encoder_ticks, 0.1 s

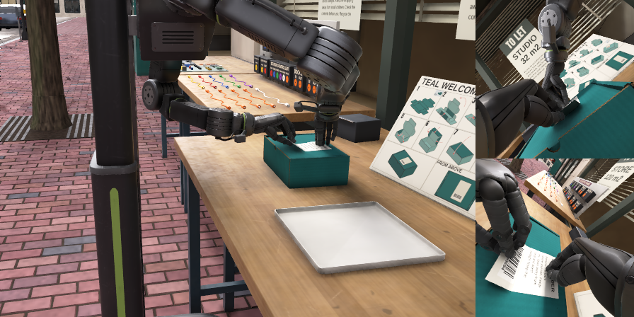R joints 62 34 -97 101 62 -28 -1, 435 14 892, 4 14 -99, 28 95 14, 0, tips 12 35 103, 18 41 105, 3 41 105, -10 42 102, -23 44 92. L joints -13 16 -59 110 94 62 -93, 353 11 901, 72 2 -70, -69 -2 -72, 0, tips 14 -32 105, 18 -42 106, 4 -43 105, -11 -41 102, -23 -41 91. Torso joints 824. Base. Camera -23 -1236 1236, 17 94 -29, 98 -18 1
2751,2436,939,3196,2756,1733,2035,0,12,35,103,18,41,105,3,41,105,-10,42,102,-23,44,92,1896,2233,1380,3298,3121,2752,992,0,14,-32,105,18,-42,106,4,-43,105,-11,-41,102,-23,-41,91,824,0,0,2048

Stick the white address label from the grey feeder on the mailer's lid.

2746,2431,936,3186,2757,1739,2030,0,14,50,97,17,34,102,4,37,103,-10,43,102,-23,45,92,1895,2234,1380,3302,3123,2752,989,1,14,-31,104,18,-49,107,4,-46,105,-11,-44,102,-23,-44,91,824,0,0,2048
